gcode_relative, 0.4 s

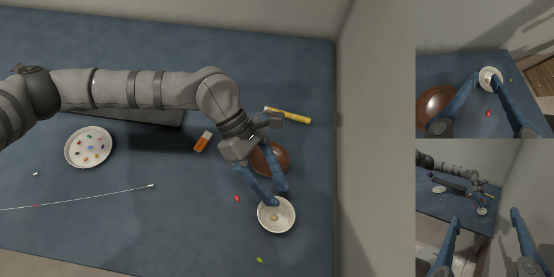R 479 -40 320, 27 87 -42, 93 -12 35, 124. L 583 267 64, 33 -69 -64, -79 -57 21, 30. Camera 399 74 707, 11 49 -87, 96 -28 -3

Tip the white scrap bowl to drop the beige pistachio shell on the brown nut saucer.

T2 G91 G1 X10.5 Y-8.0 Z-21.6 A-0.1 B0.1 C-1.3 S29.9
